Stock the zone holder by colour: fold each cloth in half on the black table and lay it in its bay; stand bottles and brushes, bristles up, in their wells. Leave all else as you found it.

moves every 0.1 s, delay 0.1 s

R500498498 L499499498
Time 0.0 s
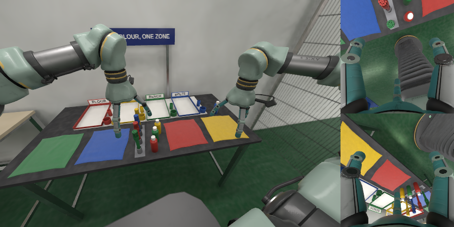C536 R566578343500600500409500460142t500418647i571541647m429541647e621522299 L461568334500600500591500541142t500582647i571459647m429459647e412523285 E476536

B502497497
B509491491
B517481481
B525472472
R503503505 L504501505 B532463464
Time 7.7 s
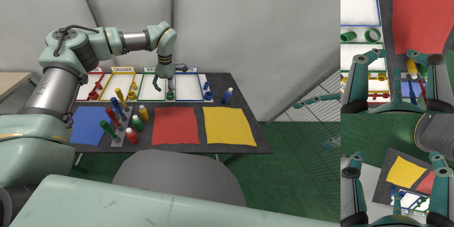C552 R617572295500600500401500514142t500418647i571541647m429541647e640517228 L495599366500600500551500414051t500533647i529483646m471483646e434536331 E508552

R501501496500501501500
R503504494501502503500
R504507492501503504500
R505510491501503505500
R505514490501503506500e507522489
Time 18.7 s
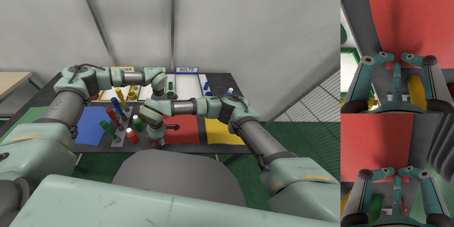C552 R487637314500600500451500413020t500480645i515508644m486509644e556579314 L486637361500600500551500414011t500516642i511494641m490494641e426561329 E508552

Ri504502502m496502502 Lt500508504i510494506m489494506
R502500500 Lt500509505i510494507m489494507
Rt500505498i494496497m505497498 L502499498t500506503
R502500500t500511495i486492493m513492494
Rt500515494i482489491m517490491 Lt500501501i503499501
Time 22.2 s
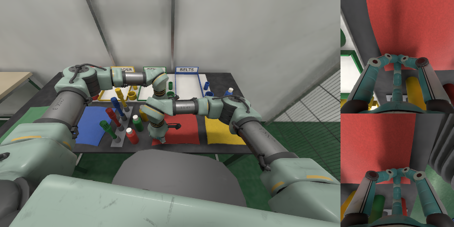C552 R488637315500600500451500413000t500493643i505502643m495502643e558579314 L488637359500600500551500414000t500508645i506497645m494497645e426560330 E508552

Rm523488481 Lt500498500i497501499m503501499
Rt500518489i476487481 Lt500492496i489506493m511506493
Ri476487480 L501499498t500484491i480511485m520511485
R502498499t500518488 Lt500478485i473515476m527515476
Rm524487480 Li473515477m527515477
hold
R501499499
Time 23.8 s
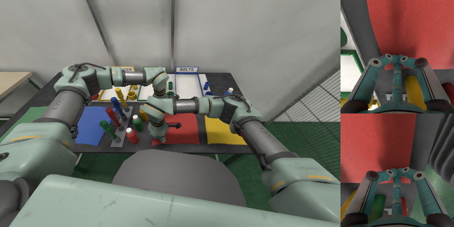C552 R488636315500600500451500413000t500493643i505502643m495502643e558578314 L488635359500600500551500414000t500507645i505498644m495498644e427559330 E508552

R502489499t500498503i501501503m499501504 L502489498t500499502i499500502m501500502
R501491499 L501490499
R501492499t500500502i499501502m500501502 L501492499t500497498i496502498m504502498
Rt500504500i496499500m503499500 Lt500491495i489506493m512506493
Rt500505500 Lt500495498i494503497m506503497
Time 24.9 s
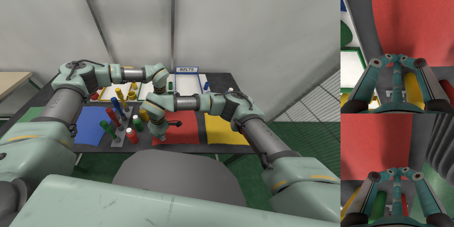C552 R489632315500600500446500416000t500491647i507504647m493504647e558576315 L488632359500600500555500417000t500508647i507496647m493496647e426558330 E508552

R500499500501517499500t500492500i507505500m493505500 L500498497499483499500t500508500i507496500m493496500
R500499500501517499500t500497500i502502500m498502500 L500498497499483499500t500503500i502499500m498499500
R500499500500517499500t500491500i509505500m491505500 L500499497499483499500t500509500i509495500m492495500
R500498501500517499500t500498500i502501500m498501500e497499500 L500499498500483499500t500502500i502499500m498499500
R500498500500517499500t500492500i509505500m492505500 L499499497500483499500t500508500i508495500m492495500
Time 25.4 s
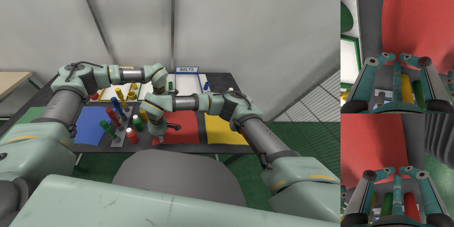C552 R488632316502600501428502431017t500483646i514508646m486508646e557576315 L488632359502600499573498432017t500517647i514492646m486492646e425559329 E508552

R499499500501517499500t500498500i502501500m498501500 L499499497500483499500t500501500i502499500m498499500
R499499500501517499500t500491500i509505500m491505500e498497501 L499499497500483499500t500509500i508495500m491495500
R499499500501517500500t500498500i502501500m498501500 L500499498500483499500t500502500i502499500m498499500
R500499501501517499500t500491500i508505500m492505500e498494502 L500499498499483499500t500509500i508495500m492495500
R500499501501517499500t500498500i502501500m498501500 L500499497499483499500t500501500i502499500m499499500
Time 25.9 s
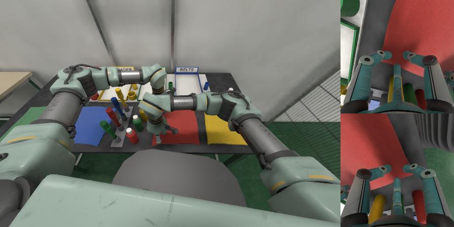C552 R488632316504600501414504450033t500475647i521512646m479512646e556575315 L488632358503600499587497451032t500524647i520488647m479488647e423561329 E508552

R500499501501517499500t500491500i508505500m492505500 L500499497499483499500t500509500i508495500m492495500
R500499500501517499500t500499500i502501500m498501500 L500499497500484499500t500501500i501499500m498499500
R500499499501517500500t500491500i508505500m492505500e498500500 L500499498500484499500t500509500i508495500m492495500
R500499500501517499500t500499500i502501500m498501500 L500499498500483499500t500501500i501499500m499499500
R500499500501517499500t500491500i508505500m492505500 L500499498500483499500t500509500i508496500m492496500
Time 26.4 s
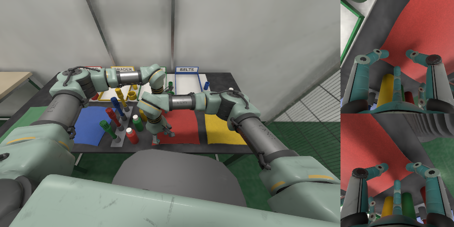C552 R488632317505600501404505472051t500466647i529517647m471517646e554574315 L488632358505600499596495472050t500533647i528484647m472484647e421563328 E508552

R500499500501517499500t500499500i502501500m498501500 L500499498499483499500t500501500i501500500m499500500
R500499499500517499500t500491500i508505500m492505500 L500500498499483499500t500509500i508496500m492496500
R501499499500516499500i506503500m494503500 L500500498499483499500t500507500i507496500m493496500
R501501499500513500500 L500501499500487499500
R501503499 L500503499
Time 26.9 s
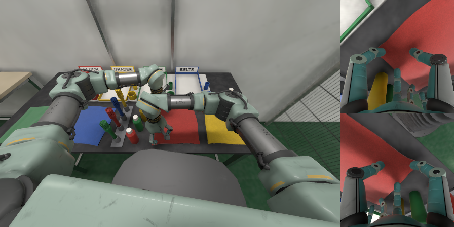C552 R487632317507600500401507493068t500458647i536521647m464521647e553575315 L487633357507600499600493494065t500541647i535480647m465480647e420565327 E508552

R501505499 L501505499
R501506499 L501506498500499500500
R501506499 L501506498
R501506499 L501506499
R501506499 L501505499
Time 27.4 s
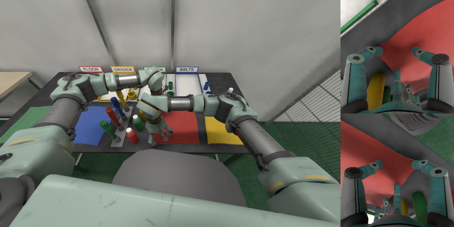C552 R487635317507600500400507500072t500456647i538522647m462522647e553578314 L487635357507600500600493501072t500544647i538478647m462478647e420567327 E508552

R501505499 L501504499
R501504499 L501504499
R501504499
Ri500501500 L500503499i501500500
R501503499m500501500 L500503499
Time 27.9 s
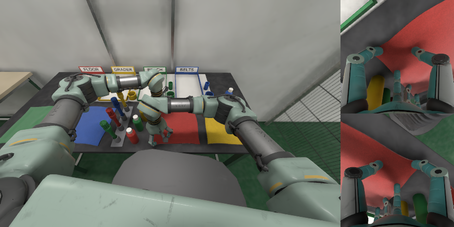C552 R487636318506600500400506500072t500456647i538521646m462521646e554579314 L487637358507600500600493501072t500544647i538478647m462478647e421568327 E508552

hold
Rm500501501
hold
Rm500502501
Rt500502500i498500501m502500501 Lt500498499i499501500m501500500
R500503499500500499500t500505499i493497499m507497499 Lt500495499i494503499m506503499
Rt500501500i499500500m501500500 L500503499t500497500i498501500m503501500
Rt500508498i489494498m511494498 L499503499t500494499i492505499m508504499
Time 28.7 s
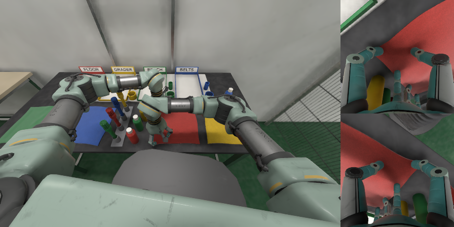C552 R487637318506600500400506500069t500459646i538520646m462520646e553579314 L487637358507600500600493501069t500540646i537479646m461479646e421568327 E508552

Rt500502500i496499500m504499500 Lt500500501i500500501m500499501
Rt500509498i487495498m513494498 Lt500497500i495502500m505502500
R501502498t500498501i500502501m500502501 Lt500501501i498500501m502499501
Rt500501500i496500500m505499500 Li497501501m505501501
Rt500498502i500501502m500502501 L500503498t500497499i495502500m505501500
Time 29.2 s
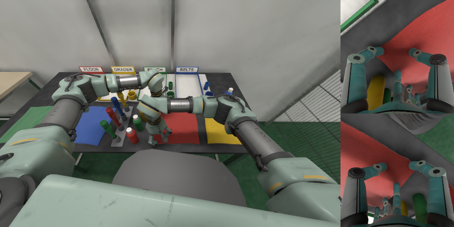C552 R487637318506600500400506500061t500463646i534518646m464519646e553579314 L487637358507600500600493501067t500539647i537480647m461480646e420568327 E508552

R500503498t500502500i497500500m504499500 L499503498t500499500i499500500m502499500
Rt500499501i500501501m501501501 Lt500499500i496502500m505501500
R499503498t500502500i497500500m504500500 L499503498
Rt500507498i490496498m511496498
Rt500499500i499501501m504500501
Rm505501501 Lm505500500
Ri501503501m505501501 Lt500498499i496500499m503499500
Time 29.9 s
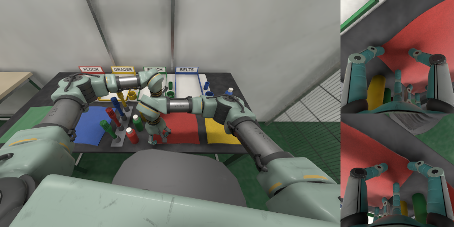C552 R486637318506600500400506500056t500468646i531516645m464517646e553579314 L486637358507600500600493501065t500537647i537481647m462481646e420568327 E508552

Ri501504501m506502500 Lt500490498i486506497m514505498
R501503498m507502500 Lt500501500i495501500m505500500
Rt500501500i500503501m506502500 Lt500499500i496500500m505500500
Rt500503499i497500500m506500499 Lt500494499i492503498m512504498
Rt500501500i500502501m501502500 L500503500t500501501i499499501m505500501
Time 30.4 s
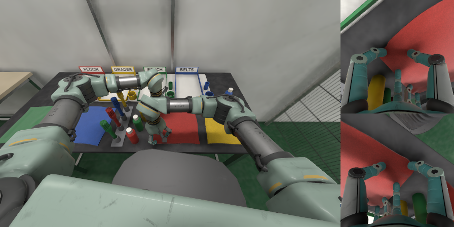C552 R486637318506600501400506500059t500464647i532517646m464518647e553579314 L486637358507600500600493501058t500534646i531483646m463481646e420568327 E508552

Rt500505499i494498499m508498499 Lt500498500i495502500m506501500
R500503498t500500501i499502501m502502501 L500502500t500504501i500499501m501498501
Rt500501501i498501501 L499503500t500497500i498500500m504500500
R500503498t500505499i491497498m510497498 Lt500502500i500499500m502498500
Rt500501500i499501500m502502500 Lm505500500
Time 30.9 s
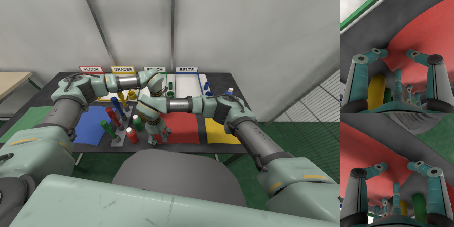C552 R486637318506600500400506500056t500467647i531516646m464517646e552579314 L486637358507600500600493501054t500531646i528484646m463482646e420568327 E508552

Rt500501500 Lt500501500i499500500
R500502498t500504499i494498499m509499499 Li499500501
Rt500513496i483492495m520493496 L499502499
Rt500521491i473486488m530486489
Rt500519492i475487488m531486488 Lm502498500
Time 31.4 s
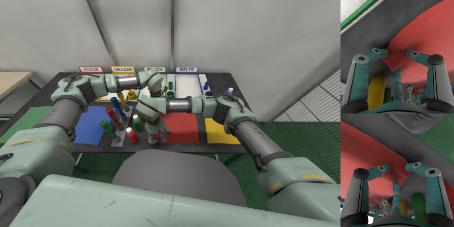C552 R486637318507600500400507500027t500481642i516509641m476512644e552579314 L486637358507600500600493501054t500532646i528485646m463482646e420568327 E508552

R500501498t500510497i489494496m516492494 L499503499t500493498i491504497m511503498
Rt500500503i501501504m500501503 Lt500499500i499499500m505499500
R500499499t500497504i504504505m496504505 Li498500500m503498500
Rt500497503i504503505m496504504 Lt500493498i489505497m514504498
Rt500501503i502502504m498501503 Lt500502501i501498501m505499501
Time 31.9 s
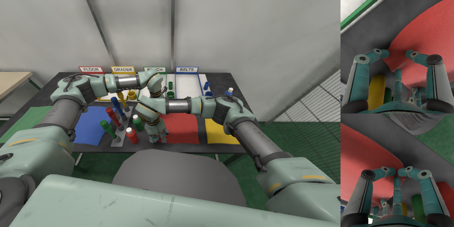C552 R486637318507600500400507500012t500487643i511506642m486508642e552579314 L486637357507600500600493501049t500529646i525487645m465483646e419568327 E508552

Lt500500501i499499500m503498500
Rt500498502i503502502m497501502 Lt500495499i493503498m511503498
R500500499t500490502i509505503m493504503 L499502501t500486495i485508494m520508495
Rt500483502i514508503m489506503 Lt500485494i483510492m523510493
Rt500483502i514508503m489507503 Lt500491497i488506495m518507495
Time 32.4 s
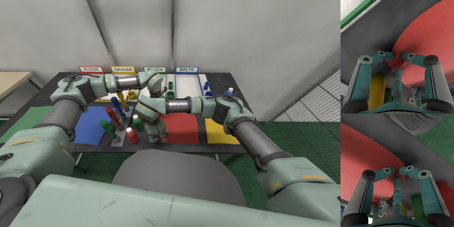C552 R486637318507600500400507500022t500481646i515508644m482509645e552579314 L486637357507600499600493501022t500517642i511494641m476489643e419568327 E508552

Rt500486501i514509502m490507502 L500500500t500513504i515491506m498496503
Rt500491500i513508502m491507502 Lt500517506i521487509m494493506
Ri513508502m491507502 Li520488507m493492506
Rm492507502 Lm493492504
Rt500502499i501501501m500502501 Lt500501500i510495502m492492503
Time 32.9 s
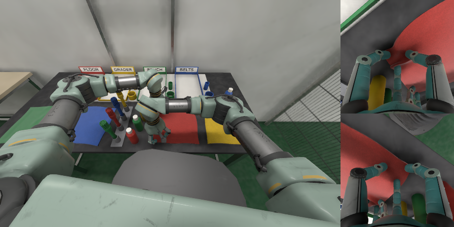C552 R486637318507600500400507500045t500466646i525515645m476513645e551579314 L486637358507600500600493500040t500530647i524486646m478488646e419568327 E508552

R500499499t500510498i491494498m509496498 L500499499m491492503
Rt500516496i484490494m516491494 Li508496502m491492503
Rt500515495i482489492m518491492 Lm491492503
Rt500511496i485492493m514492493
Rt500508498i491495497m508495497 Li504498501m493494502
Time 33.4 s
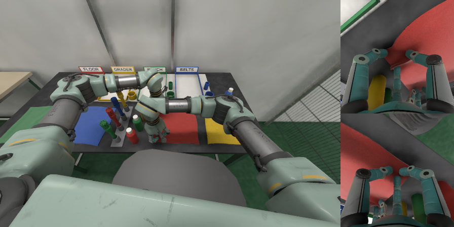C552 R486637317507600500400507500007t500483641i508504638m493504638e552579314 L486636358507600500600493501047t500530647i529483647m474484647e419568326 E508552

Rt500488505i517510508m482510508 Li503499501
Rt500484506i519512508m480512508 Li502499501
hold
Ri509506502 Li501500501m494496501
Ri507504502m494504502 Li500500501
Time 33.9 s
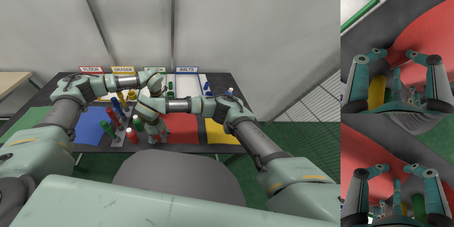C552 R486637317507600500400507500039t500470647i523513645m477512645e552579314 L486636358507600500600493501048t500530647i529483647m473483647e419568327 E508552

Rt500504500i502501502m498502502 Lt500499500i498501500m497499501
R499501500t500509498i495497499m505498499 L498503498t500496499i494504498m505504498
R498503499t500517494i483490493m517491493 L496506497t500491497i488507495m513508495
R498504499t500523489i473484484m527485484 Lt500488496i483510493m518511493
Rt500517492i478488488m521488488 L498505498t500490497i484508494m517509494
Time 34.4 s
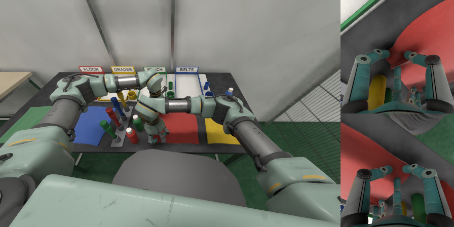C552 R485637317507600500400507500007t500487641i510505640m491505640e551579314 L485637357507600500600493501029t500522644i520490644m480489644e419568326 E508552

Rt500507498i490495496m509495496 L499503499t500487495i482510491m520511491
R500499499t500488508i512508510m487509510 Li487507494
Rt500488507i512508509 L498500499t500492498i492504497m510505496
R499499499t500491505i509506507m490506507
R499500499t500495502i507505504m493504504 L498500499t500494499i490504496m512505495
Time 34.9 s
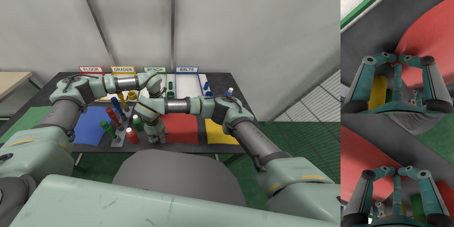C552 R485637318507600500400507500013t500484645i512506644m488507644e551579314 L485638357507600500600493501008t500512642i511496641m489496642e418569326 E508552

R499501499t500499501i505504504m496503504 L498500499t500493498i488504495m514505494
Rt500497502i505505504m495504504 Lt500488494i483507490m519508489
R499502499t500500501i501502501m499502501 L497501499t500487493i481508489m521509487
R498502499t500509497i490496495m510495495 Lt500484491i479510486m523510484
Rt500517491i480490487m519490487 L497501499m524511484
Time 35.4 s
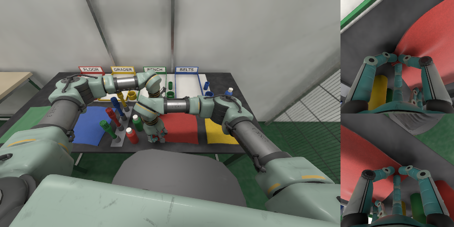C552 R484637318507600500400507500010t500486645i511505644m489505644e550579314 L484638357507600500600493501006t500511643i510497642m489497642e417569326 E508552

R498502499t500522487i474487481m526486481 L497501499i478510485
L496501499t500483491
R498499499m520490485 Lt500483490
Rt500516490 L496501499m525510483
R497500499 Lt500482490i478510484
